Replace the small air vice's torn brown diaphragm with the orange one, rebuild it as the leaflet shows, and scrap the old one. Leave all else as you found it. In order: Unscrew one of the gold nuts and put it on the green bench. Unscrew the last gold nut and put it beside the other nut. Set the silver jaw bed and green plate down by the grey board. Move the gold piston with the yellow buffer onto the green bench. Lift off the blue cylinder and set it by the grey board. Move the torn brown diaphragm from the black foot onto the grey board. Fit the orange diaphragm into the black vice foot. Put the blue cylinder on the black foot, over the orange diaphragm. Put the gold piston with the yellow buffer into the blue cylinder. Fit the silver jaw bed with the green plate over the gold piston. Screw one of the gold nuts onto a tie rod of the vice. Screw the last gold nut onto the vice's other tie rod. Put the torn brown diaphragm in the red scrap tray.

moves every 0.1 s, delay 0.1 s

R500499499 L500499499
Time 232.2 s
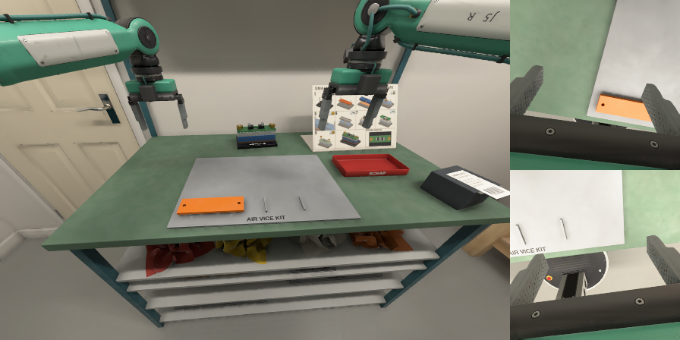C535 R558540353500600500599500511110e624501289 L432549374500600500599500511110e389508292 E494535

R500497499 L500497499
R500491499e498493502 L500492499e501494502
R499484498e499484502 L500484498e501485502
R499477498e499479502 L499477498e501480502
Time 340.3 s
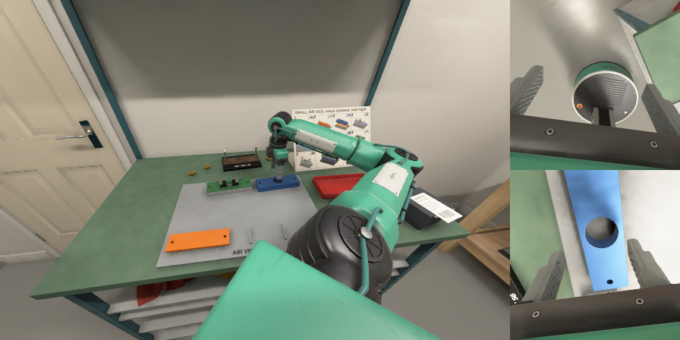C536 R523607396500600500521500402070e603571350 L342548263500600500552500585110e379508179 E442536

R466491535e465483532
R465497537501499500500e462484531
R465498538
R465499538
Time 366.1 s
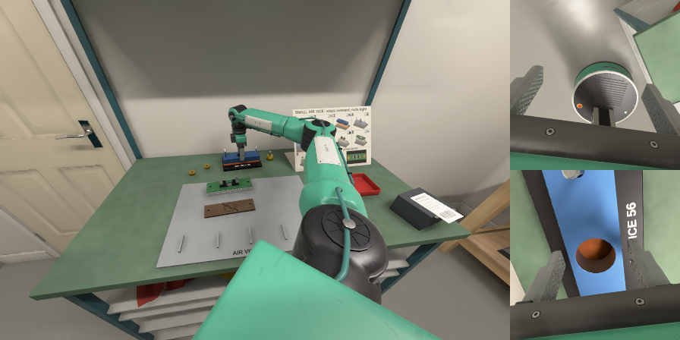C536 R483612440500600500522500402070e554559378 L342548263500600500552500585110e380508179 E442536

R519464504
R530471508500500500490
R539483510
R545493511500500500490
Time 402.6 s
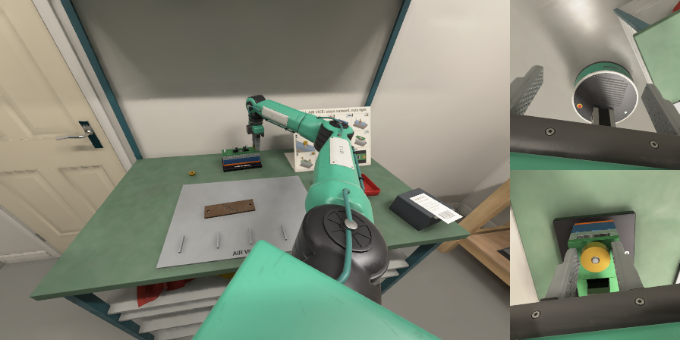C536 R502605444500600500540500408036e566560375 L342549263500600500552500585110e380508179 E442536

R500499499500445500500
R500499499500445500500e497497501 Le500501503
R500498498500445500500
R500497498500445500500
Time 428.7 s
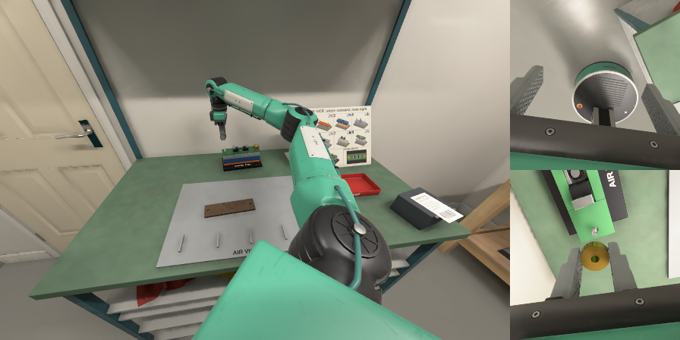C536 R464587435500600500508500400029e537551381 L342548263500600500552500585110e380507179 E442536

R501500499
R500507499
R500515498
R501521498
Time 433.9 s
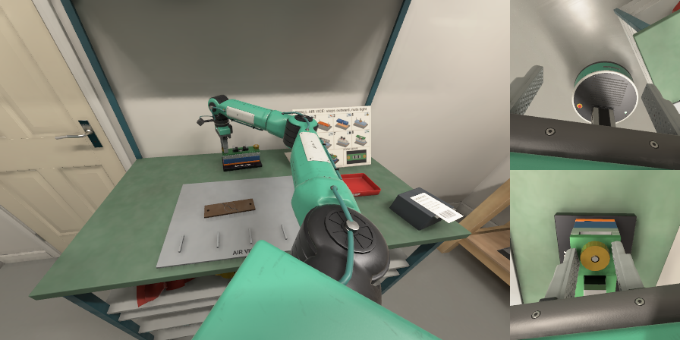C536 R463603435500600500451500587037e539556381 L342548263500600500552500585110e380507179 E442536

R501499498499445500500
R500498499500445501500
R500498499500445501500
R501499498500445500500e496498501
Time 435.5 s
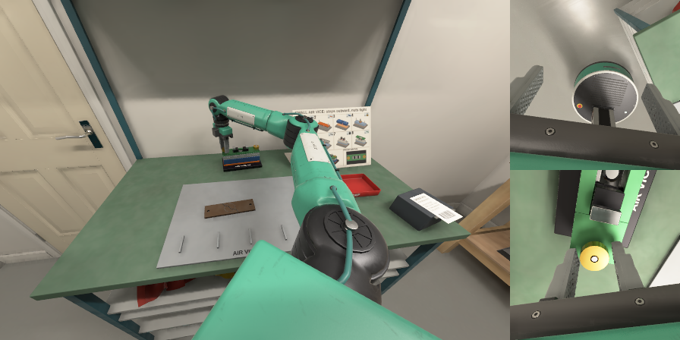C536 R463604435500600500573500432037e540557381 L342549263500600500552500585110e380508179 E442536

R500498498499445500500
R500498498500445500500
R501499499500444500500
R501499499500445500500
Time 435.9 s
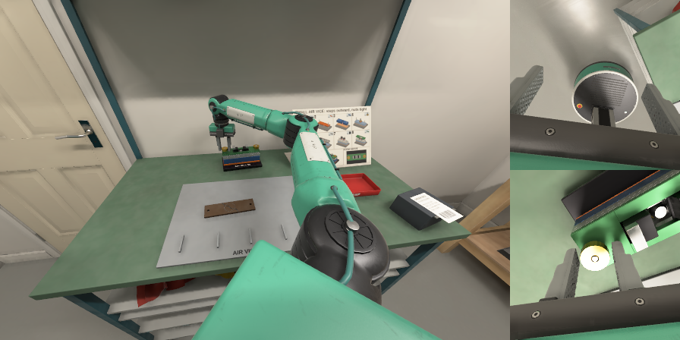C536 R463603435500600500600500499037e540557381 L342548263500600500552500585110e380507179 E442536

R500498498500444500500e495498501
R500498498500457500500
R500498498500480500500
hold
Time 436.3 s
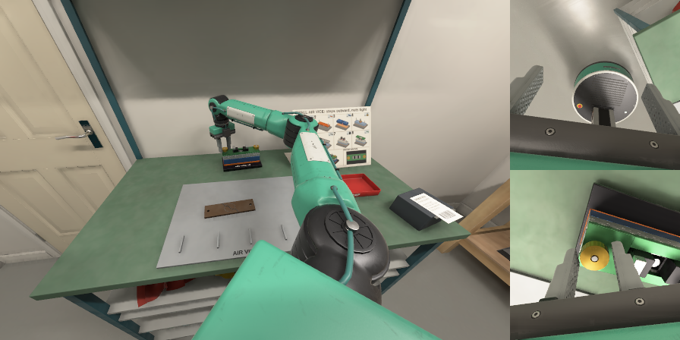C536 R463604435500600500571500571037e540557381 L342549263500600500552500585110e380507179 E442536

hold
R501499499500500500463
hold
hold
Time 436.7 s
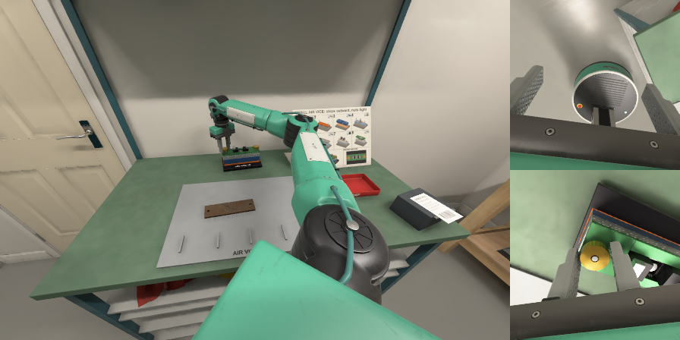C536 R463604435500600500570500572029e540557381 L342549263500600500552500585110e380507179 E442536

hold
R500498499500513500500
R500498499500535500500
R500499499501550500500
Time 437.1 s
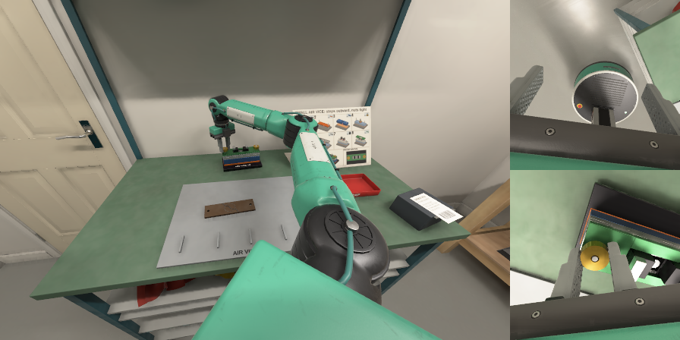C536 R463604435500600500580500560028e539557381 L342549263500600500552500585110e380507179 E442536

R501499499501555500500
R501499499501555500500e497497500
R501498499501555500500
R501498499501555500500
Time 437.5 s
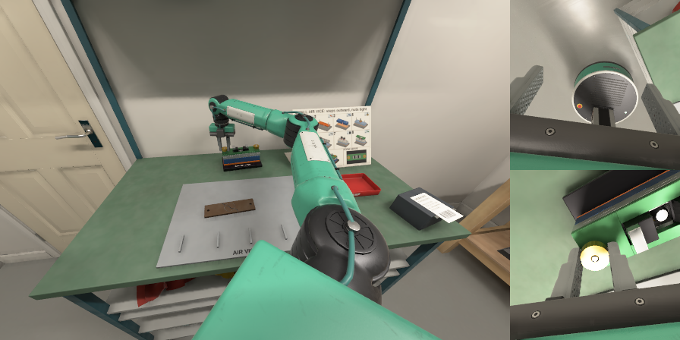C536 R463603435500600500596500473028e540556381 L342548263500600500552500585110e381507179 E442536

R501498499501555500500
R501498499501555499500
R501499499501555499500
R501499499501555500500
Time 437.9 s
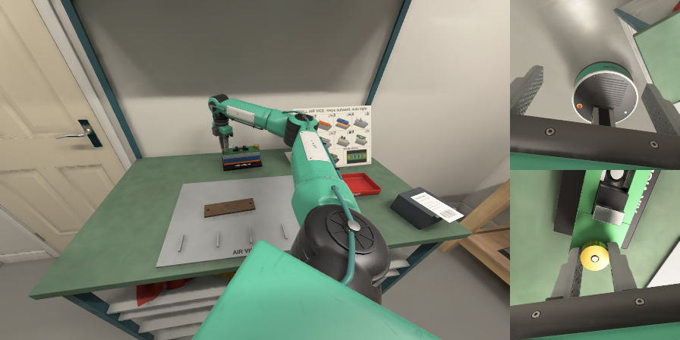C536 R463603435500600500545500410028e540556381 L342548263500600500552500585110e381507179 E442536

R501499499500556500500
R501499499501556500500e496497501
R501499499501556500500
R501499499501555500500
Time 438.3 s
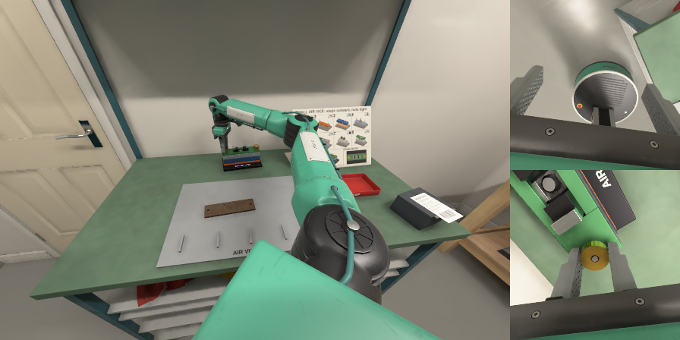C536 R463604435500600500463499407028e540557381 L342549263500600500552500585110e380507179 E442536

R501499499501555499500
R501499498501555499500
R501498498501556499500
R501498498500555499500
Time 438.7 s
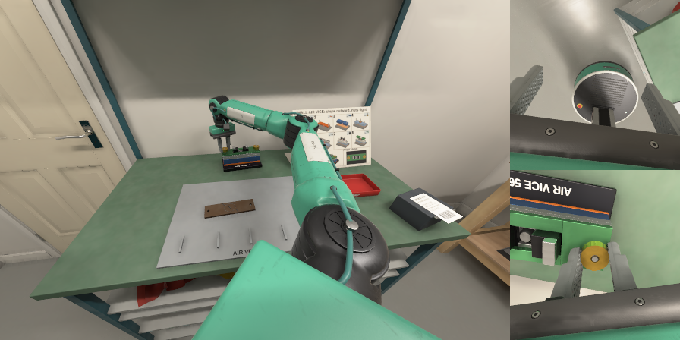C536 R463604435499600500406499465028e540558381 L342549263500600500552500585110e380507179 E442536

R501498498500556499500e495497500
R501498498501555499500
R501498498500555499500
R501499498500555499500
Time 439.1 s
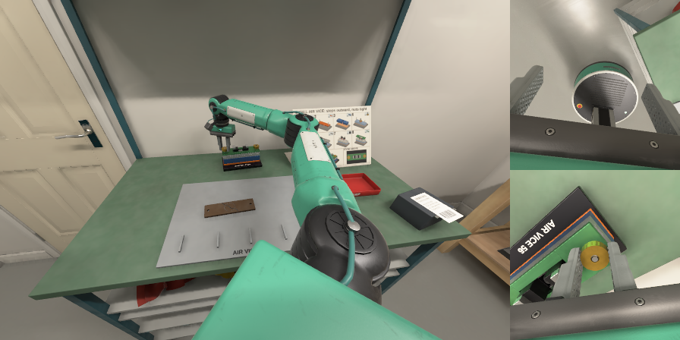C536 R464604435499600500412499547028e540556381 L342548263500600500552500585110e381507179 E442536

R501499498500555499500
R501499498500555499500
R501499498500555499500e495497500
R501499498500556500500
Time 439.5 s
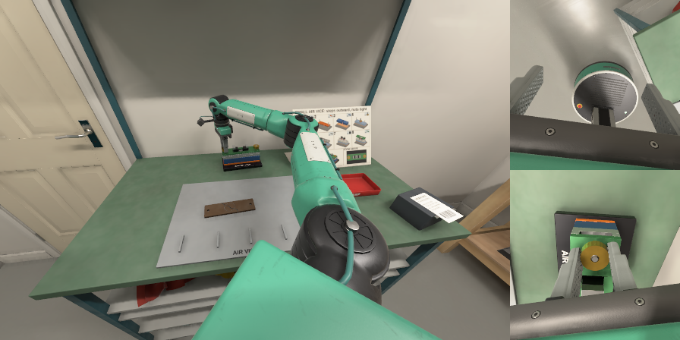C536 R463604435500600500475500597028e540556381 L342548263500600500552500585110e380507179 E442536

R501499499500555500500
R501499499500543500500
R501498499500520500500
hold
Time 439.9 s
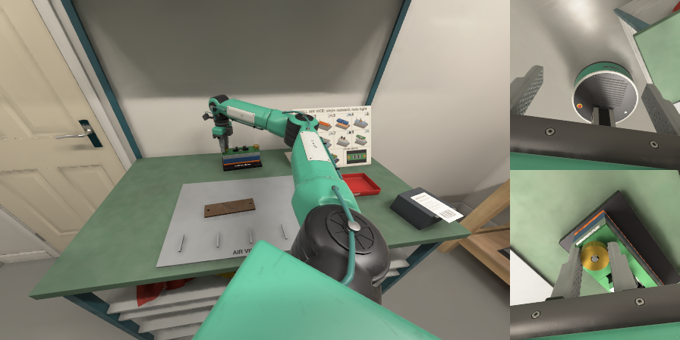C536 R464603435500600500534500594028e540556381 L342548263500600500552500585110e381507179 E442536

hold
R500498499500500500510
R500498499500500500509
hold
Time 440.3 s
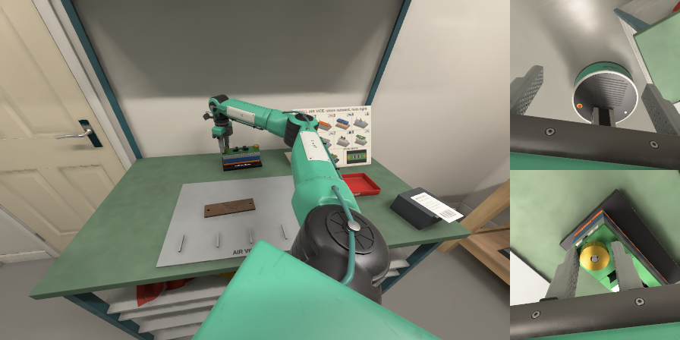C536 R463603435500600500534500594037e540556381 L342548263500600500552500585110e380507179 E442536

R500499498
R500499498500496500500
R501498498500477500500
R501498498500456500500
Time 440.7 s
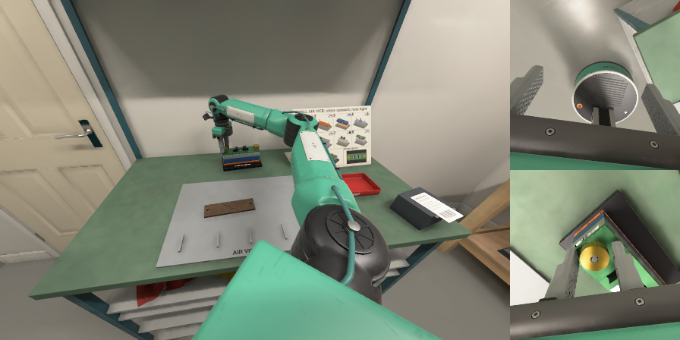C536 R463603435500600500528500596037e540556381 L342548263500600500552500585110e380507179 E442536

R501499499500447500500
R500499499500445500500
R500498498500444500500e497499500
R500498498500445500500
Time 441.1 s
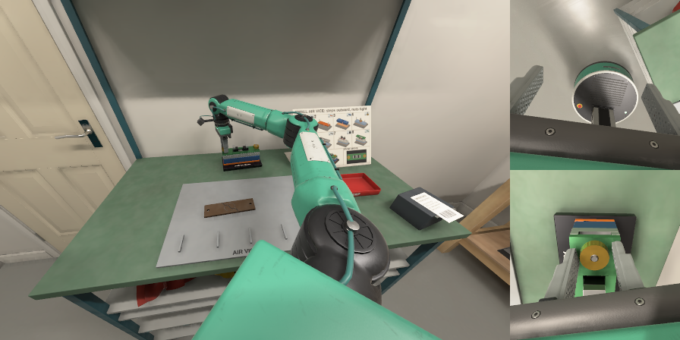C536 R463604435500600500442500581037e540557381 L342548263500600500552500585110e380507179 E442536

R500498498500445500500
R501499499500445500500
R501499499500445500500
R501499499500445500500e497496500
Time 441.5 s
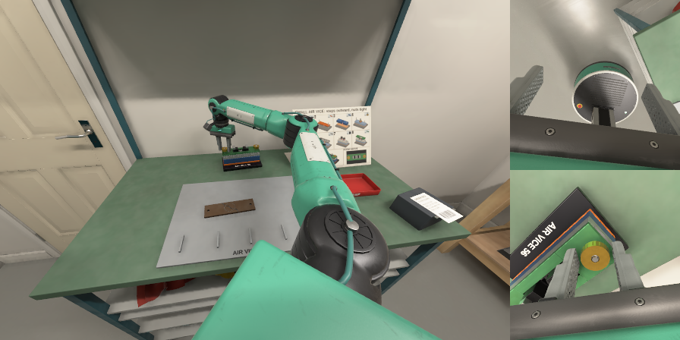C536 R464604435500600500401500512037e540557381 L342548263500600500552500585110e380507179 E442536

R500498498500444500500
R500497498499445500500
R500498499499445500500
R500499499500445501500
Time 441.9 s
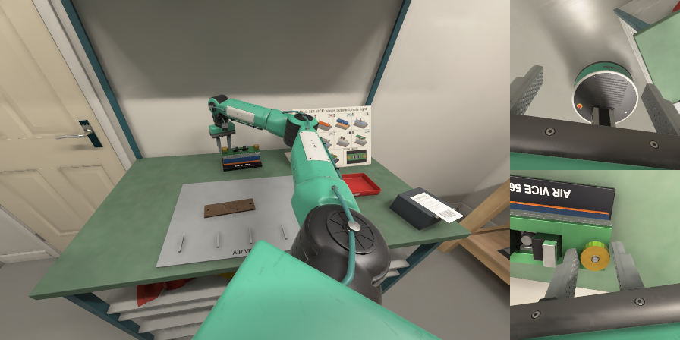C536 R463603435500600500425500434037e539556381 L342548263500600500552500585110e380507179 E442536

R501499498500445501500
R501498498500445500500
R500498499500444500500
R500499499500444500500
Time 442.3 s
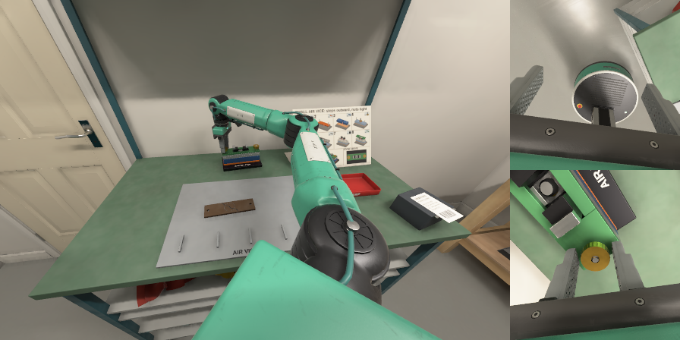C536 R463603435500600500499500400037e540557381 L342548263500600500552500585110e380507179 E442536

R501499498499445500500e495497501
R501498498499446500500
R500498499500445500500
R500500499500444500500
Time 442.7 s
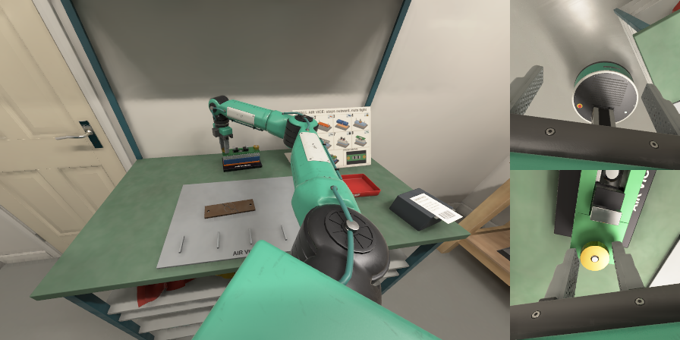C536 R464604435500600500566500424037e540557381 L342549263500600500552500585110e380507179 E442536

R500499498500444500500
R501498498500445500500
R501498499500445500500
R500498499499445500500
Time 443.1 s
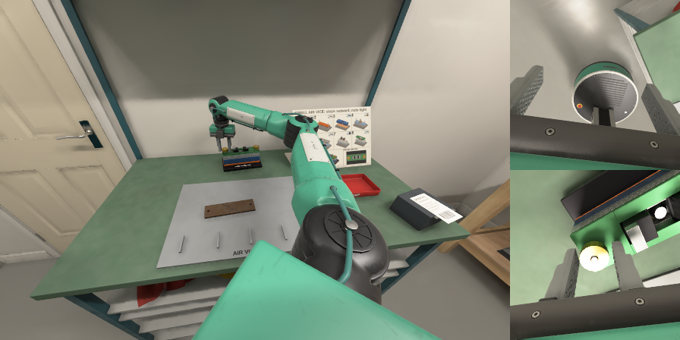C536 R464604435500600500600500499037e540558381 L342549263500600500552500585110e380507179 E442536

R500498499499445500500e495498500
R500499498500448500500
R501498498500468500500
R501498498500489500500
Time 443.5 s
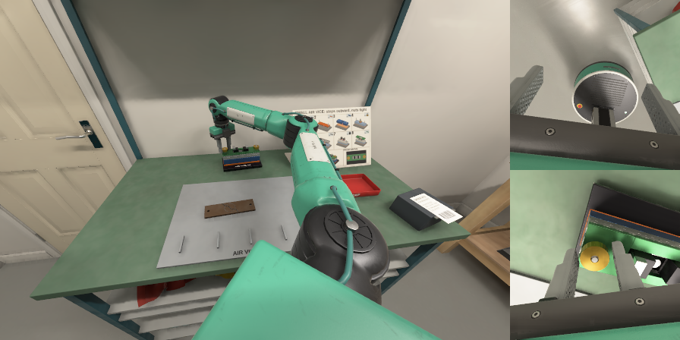C536 R464604435500600500571500571037e540557381 L342549263500600500552500585110e380507179 E442536

hold
R500499499500500500463
hold
hold
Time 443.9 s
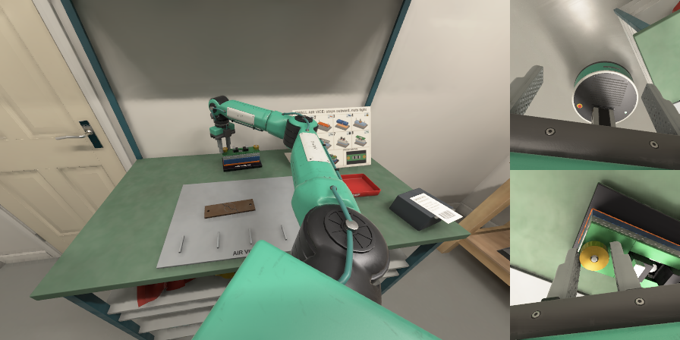C536 R463604435500600500570500572029e539557381 L342549263500600500552500585110e380507179 E442536

hold
R501498499501504500500
R501498499501524500500
R501498499501544500500
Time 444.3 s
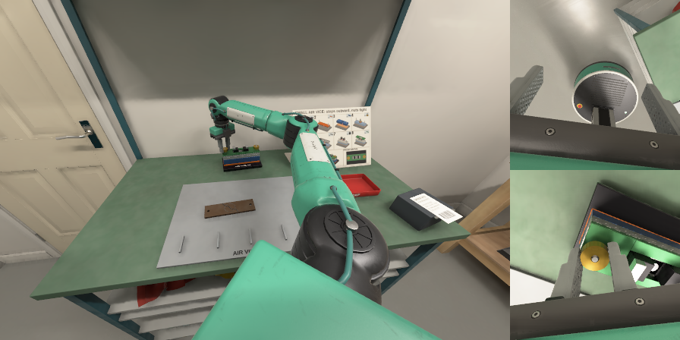C536 R464604435500600500580500560028e540558381 L342549263500600500552500585110e380507179 E442536

R501498499501553500500
R501498499501556500500e495497501
R501498499501555499500
R501498499501555499500
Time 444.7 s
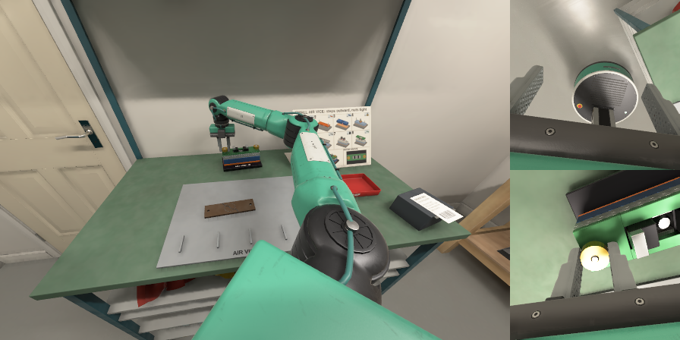C536 R463604435500600500598500483028e540557381 L342548263500600500552500585110e380507179 E442536

R501498499501555499500
R501498499501556499500
R501498499501555499500
R501498499501555499500
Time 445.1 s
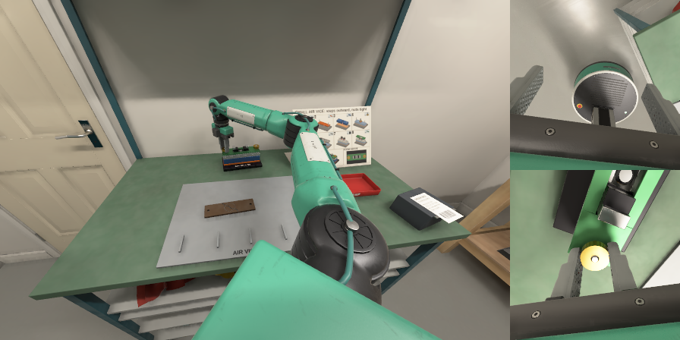C536 R463604435500600500553500415028e540557381 L342548263500600500552500585110e380507179 E442536

R501498499500555500500e496496500
R501498499500555500500
R501498499501556499500
R501498499501556499500
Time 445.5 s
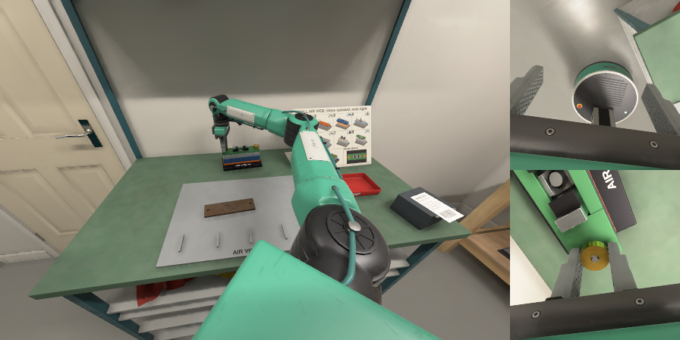C536 R463603435500600500473500404028e540556381 L342548263500600500552500585110e381507179 E442536

R501498499501556500500
R501498498501555500500
R501498498501555499500
R501498498501555499500
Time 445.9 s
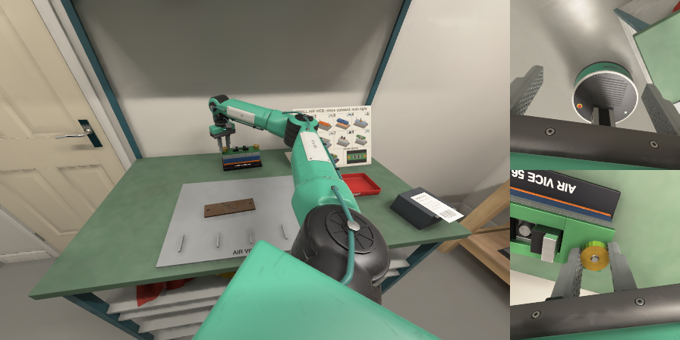C536 R463604435500600500410500456028e540557381 L342548263500600500552500585110e381507179 E442536

R501498498501555499500e496496500
R501498498501556499500
R501498498500556499500
R501498498500555499500
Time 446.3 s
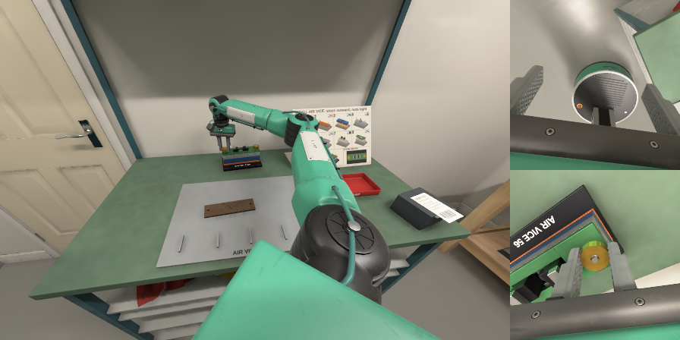C536 R463604435499600500407499538028e540556381 L342548263500600500552500585110e381507179 E442536

R501498498500555499500
R501498498500555499500
R501498498500555499500
R501498499500555499500
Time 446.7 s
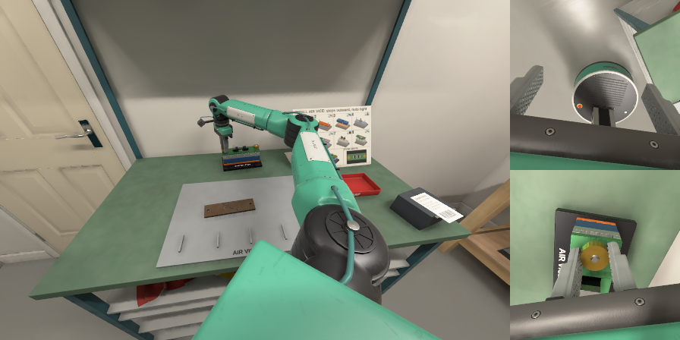C536 R463604435499600500456500590028e540557381 L342548263500600500552500585110e380507179 E442536

R501498499500555499500e495498500
R501498499500551499500
R501498499500532499500
R501498499500512500500
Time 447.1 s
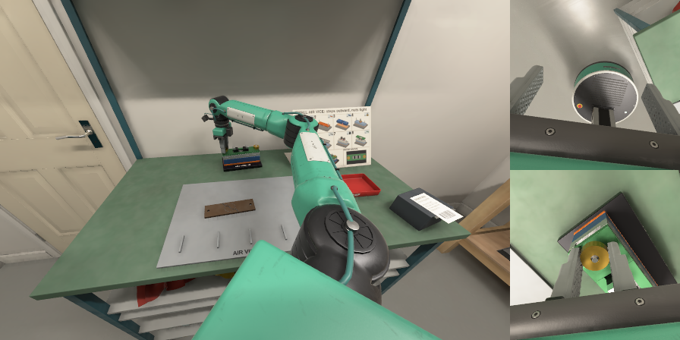C536 R464604435500600500532500595028e540557381 L342549263500600500552500585110e380507179 E442536

hold
hold
R500498499500500500510
R500498499500500500509
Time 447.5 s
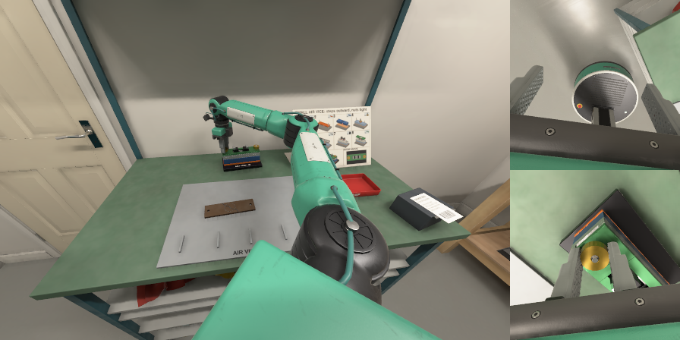C536 R464604435500600500535500594032e540557381 L342549263500600500552500585110e380507179 E442536

hold
hold
R501499498500496500500
R501499498500476500500
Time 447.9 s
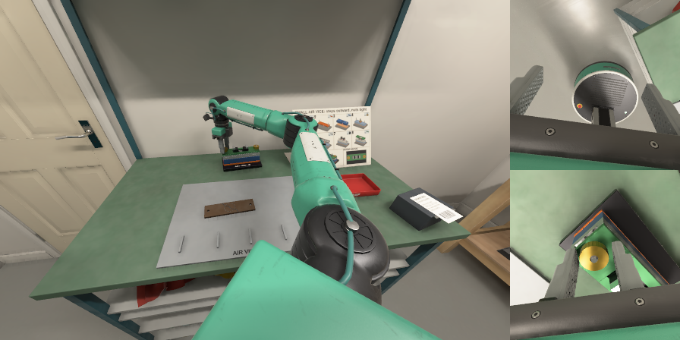C536 R463604435500600500533500595037e540557381 L342549263500600500552500585110e380507179 E442536

R501498498500456500500
R500498498500446500500
R500499499500445500500
R500499499500445500500e496497500
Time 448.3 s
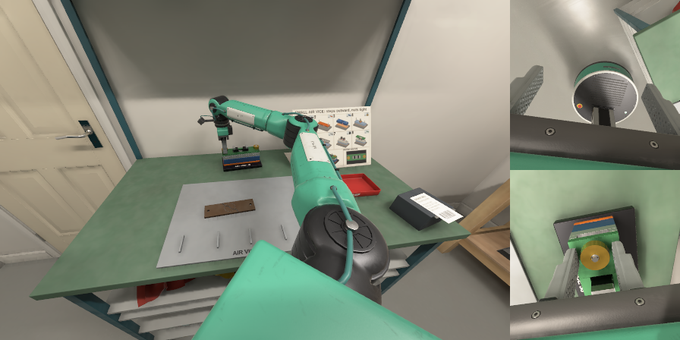C536 R463605435500600500460500592037e539558381 L342549263500600500552500585110e380507179 E442536

R500498498500445500500
R500497498500445500500
R501498499500445500500
R501499499499445500500
